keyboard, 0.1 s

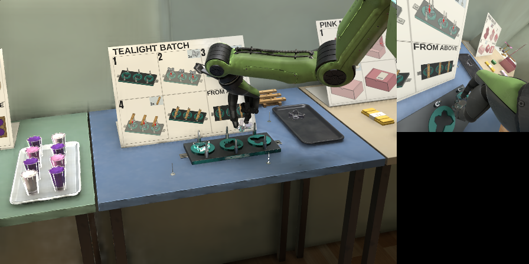R 108 568 1233, -1 100 -9, 74 7 67, 16, tips 14 24 125, 15 66 126, 7 44 68, -10 41 61. Base. Camera 648, -1 44 90, 100 3 0

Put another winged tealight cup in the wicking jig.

> a6 f3 s1 e4 x15
